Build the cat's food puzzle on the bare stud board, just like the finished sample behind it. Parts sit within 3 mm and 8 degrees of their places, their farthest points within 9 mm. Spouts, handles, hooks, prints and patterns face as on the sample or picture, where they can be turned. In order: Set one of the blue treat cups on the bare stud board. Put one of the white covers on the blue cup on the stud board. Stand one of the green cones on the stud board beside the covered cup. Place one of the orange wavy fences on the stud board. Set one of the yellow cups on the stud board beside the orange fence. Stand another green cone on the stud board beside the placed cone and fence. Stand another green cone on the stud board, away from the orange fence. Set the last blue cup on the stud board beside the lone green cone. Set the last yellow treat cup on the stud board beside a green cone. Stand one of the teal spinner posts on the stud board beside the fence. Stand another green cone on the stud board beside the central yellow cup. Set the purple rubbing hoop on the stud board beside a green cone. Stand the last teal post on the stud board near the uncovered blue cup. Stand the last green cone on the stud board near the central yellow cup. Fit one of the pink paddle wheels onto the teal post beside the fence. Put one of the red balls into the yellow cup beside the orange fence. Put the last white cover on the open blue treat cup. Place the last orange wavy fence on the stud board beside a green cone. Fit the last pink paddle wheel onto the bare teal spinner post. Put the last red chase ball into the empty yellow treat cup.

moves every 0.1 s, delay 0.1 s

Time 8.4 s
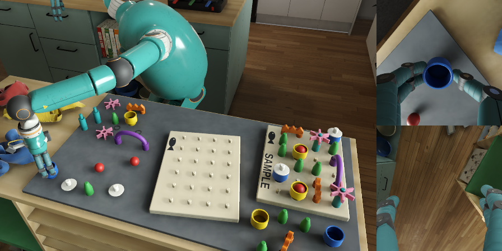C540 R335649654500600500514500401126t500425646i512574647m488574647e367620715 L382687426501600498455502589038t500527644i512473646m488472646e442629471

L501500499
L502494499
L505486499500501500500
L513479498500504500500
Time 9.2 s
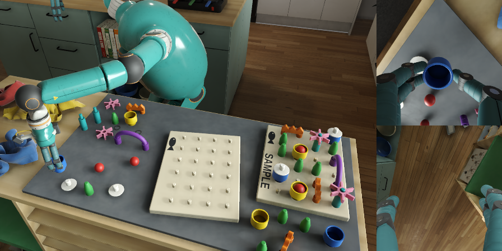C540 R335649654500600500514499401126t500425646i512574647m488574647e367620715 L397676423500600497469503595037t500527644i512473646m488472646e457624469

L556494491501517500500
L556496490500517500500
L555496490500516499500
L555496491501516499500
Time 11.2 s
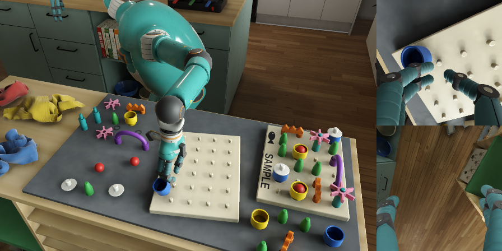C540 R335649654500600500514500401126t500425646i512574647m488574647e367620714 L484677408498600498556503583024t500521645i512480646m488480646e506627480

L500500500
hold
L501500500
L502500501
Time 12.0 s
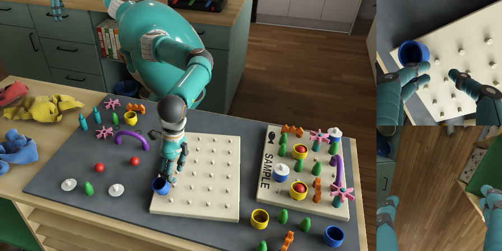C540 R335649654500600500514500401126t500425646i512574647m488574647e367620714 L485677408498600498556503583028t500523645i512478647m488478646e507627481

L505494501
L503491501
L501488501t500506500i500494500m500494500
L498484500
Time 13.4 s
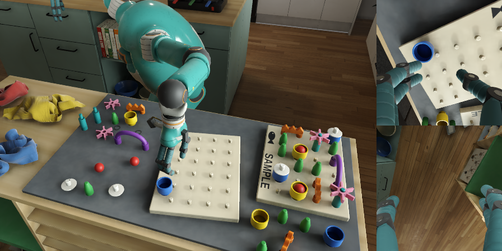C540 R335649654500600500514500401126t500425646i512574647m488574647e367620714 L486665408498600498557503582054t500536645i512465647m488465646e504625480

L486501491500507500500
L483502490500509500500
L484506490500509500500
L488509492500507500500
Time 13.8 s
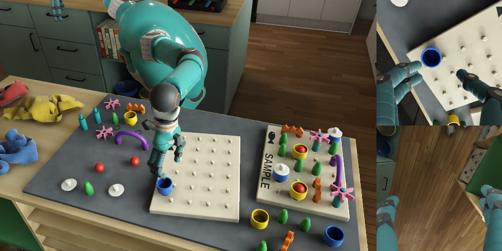C540 R335649654500600500514500401126t500425646i512574647m488574647e367620714 L480666405498600498564502577054t500536645i512465647m488465646e499625477

L494509495500504500500
L497507498499502500500
L499504500
L500501500500500500500
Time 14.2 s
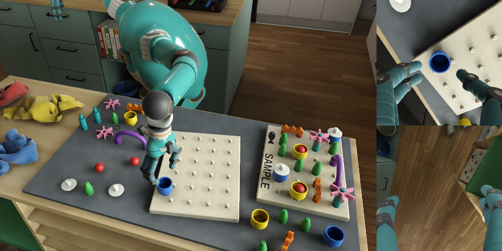C540 R335649654500600500514500401126t500425646i512574647m488574647e367620714 L477670402498600498570503572054t500536645i512465647m488465646e495625475

L501500500
hold
L500502500
L500507500
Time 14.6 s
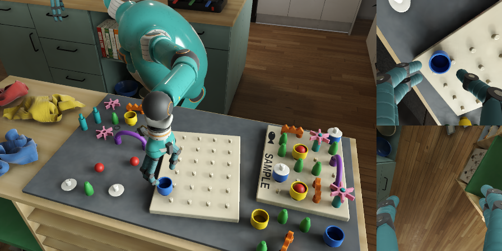C540 R335649654500600500514500401126t500425646i512574647m488574647e367620714 L477670403498600498570503572054t500536645i512465647m488465646e496625475

L501513500
L501519500
L501521500
L501519500
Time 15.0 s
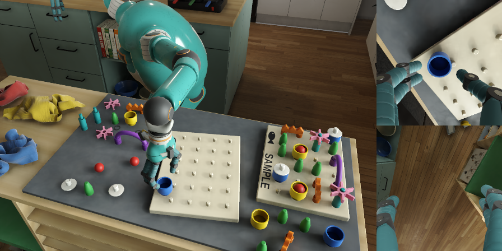C540 R335649654500600500514500401126t500425646i512574647m488574647e367620714 L477677403498600498570502572054t500536645i512465647m488465646e497626476

L500515500t500494500i500506500m500506500
L500510500t500488500i500512500m500512500
L500506500t500488500i500512500
Lt500494499i500505499m500504499
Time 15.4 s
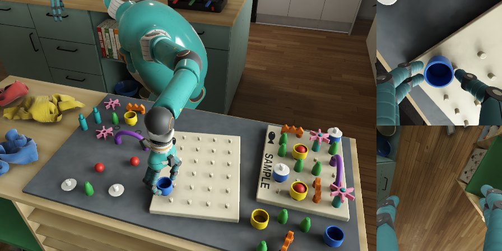C540 R335649654500600500514500401126t500425646i512574647m488574647e367620714 L477682403498600498570502572044t500531645i512470647m488470646e498626476

Lt500486495i500510497m500510497
Lt500475490i500519494m500518494
Lt500472488i500522492m500521493
L500501500t500471488i500524492m500523493
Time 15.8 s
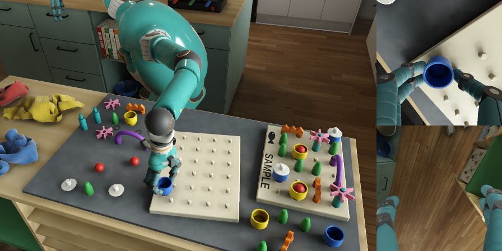C540 R335649654500600500514500401126t500425646i512574647m488574647e367620714 L477683403498600498570503572038t500527645i512472646m488473646e498626476

hold
L500500500
L500498499
L500495500
L500492500
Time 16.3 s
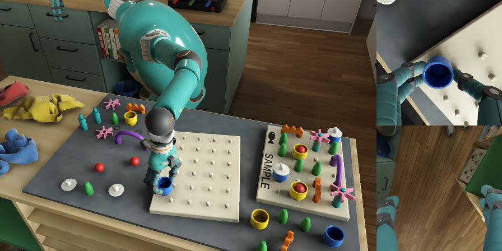C540 R335649654500600500514500401126t500425646i512574647m488574647e367620714 L477682403498600498570503572037t500527644i512472646m488473646e498626476

L500490500
L500489500
L499490500
L499494500
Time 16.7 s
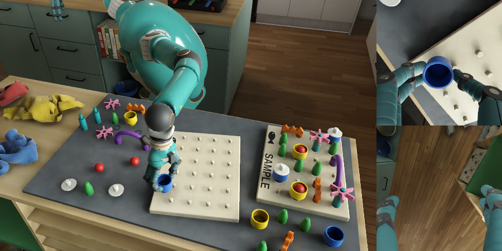C540 R335649654500600500514500401126t500425646i512574647m488574647e367620714 L477678403498600498570503572037t500527644i512472646m488473646e498625476

hold
hold
L503498502500501500500
L505495503500503500500
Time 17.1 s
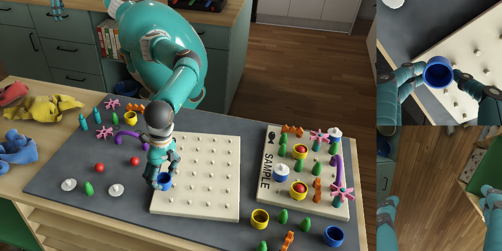C540 R335649654500600500514500401126t500425646i512574647m488574647e367620714 L477677403498600498570503571037t500527644i512472646m488473646e498625476

L507492505500505500500
L509491507500507500500
L512494508500509500500
L512499508500509500500e513504505
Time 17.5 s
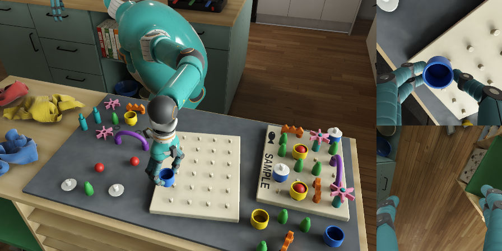C540 R335649654500600500514500401126t500425646i512574647m488574647e367620714 L480674405498600498575503567037t500527644i512472646m488473646e500625478

L508506506501506500500
L504511503500503500500
L502510501
L501507501
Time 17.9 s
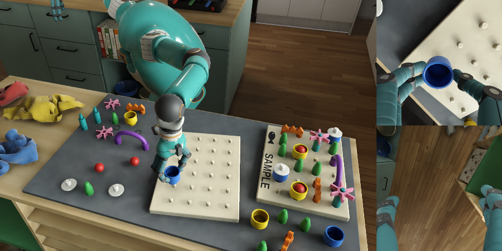C540 R335649654500600500514500401126t500425646i512574647m488574647e367620714 L484676407498600498581503559037t500527644i512472646m488473646e505626480

hold
hold
hold
L501501500
L502503501499501500500
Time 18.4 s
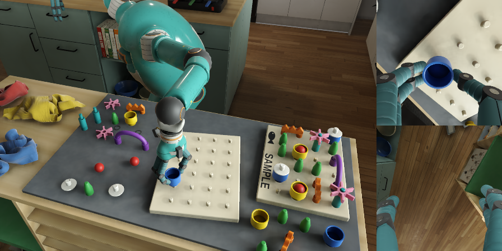C540 R335649654500600500514500401126t500425646i512574647m488574647e367620714 L484677407498600498581503559037t500527644i512472646m488473646e506627480

L501505501
L500507500
L500509500
L500510500
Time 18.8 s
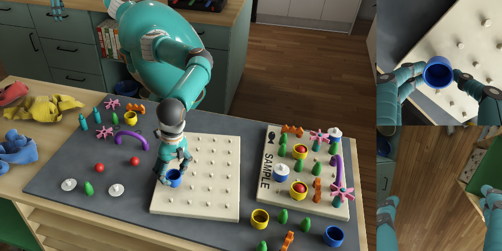C540 R335649654500600500514500401126t500425646i512574647m488574647e367620714 L484680407498600497581503558037t500527644i512472646m488473646e507627481

L501513500
L501517499
L501514499500500500500
hold
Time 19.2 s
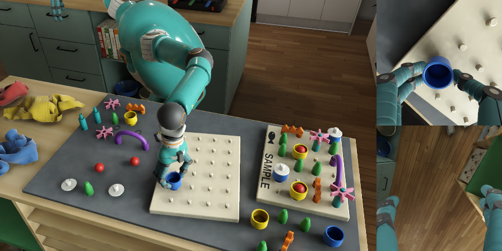C540 R335649655500600499514499401126t500425646i512574647m488574647e367620714 L484683408497600497581504558037t500527644i512472646m488473646e507627481

L501511499
hold
L500510499t500479492i500518495m500517495
L500505499t500493498i500506499m500506499
L500499499t500501500i500499500m500499500
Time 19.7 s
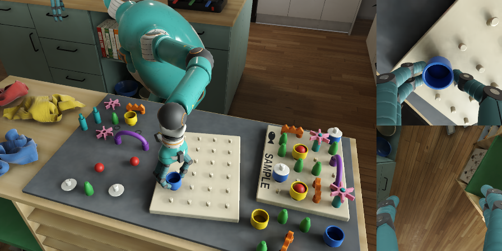C540 R335650655500600499514499401126t500425646i512574647m488574647e367620714 L484683408497600496581505558037t500527644i512472646m488473646e507627481

L501499500t500502500i500498500m500498500
L501499500t500502500i500497500m500497500
L500499500t500502500i500497500m500497500
hold
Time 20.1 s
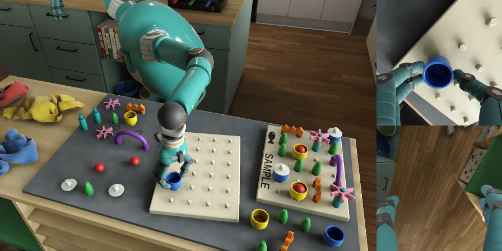C540 R335649654500600500514500401126t500425646i512574647m488574647e367620714 L484682407498600497581504558043t500530644i512469646m488470646e507627481

Lm500498500
Lt500502501
L500499500t500502501
L499493500t500502501m500499501
L496487500500501500500
L489482501500503500500t500501500
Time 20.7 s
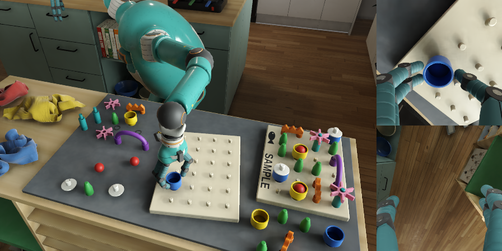C540 R335649654500600500514500401126t500425646i512574647m488574647e367620714 L484680407497600497581504558049t500533645i512468646m488467646e507627481

L479480501500506500500t500496500i500503500m500504500
L467483502501510500500t500488501i500511501m500512500
L457489502501513500500t500488501i500511501m500512500
L451494503500514500500t500496500i500503500m500503500
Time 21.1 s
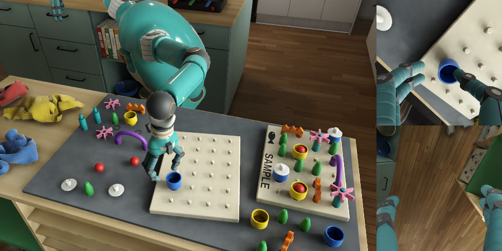C540 R335649654500600500514500401126t500425646i512574647m488574647e367620714 L473673408497600498587504549036t500527646i512474647m488474647e501625478

L449498503500515500500t500491497i500507498m500508498
L450499503500515500500t500497500i500504500m500504500
L449499502500515500500t500492498i500506499m500506499
L449499502500515500500t500486495i500511497m500511497
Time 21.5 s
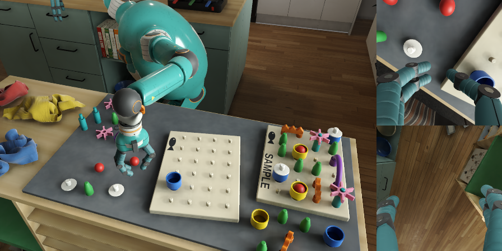C540 R335649654500600500514500401126t500425646i512574647m488574647e367620714 L452672410497600498596503528021t500519645i512480646m488481646e490624473

L448499503501515500500t500502500i500500501m500499500
L449499503500515501500i500497501
L449499503500515501500t500509503e462498493
L450498503500515500500e458497495
